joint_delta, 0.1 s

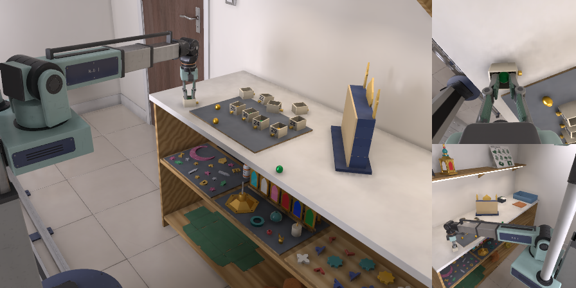R joints -21 83 138 150 0 -83 -44, 745 261 45, 0 0 -100, 90 -43 0, 20. Torso joints 692. Base. Camera -218 -1245 801, 52 70 -49, 81 -59 1

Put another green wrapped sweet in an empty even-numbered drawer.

R500519499499500482500498 B500500500
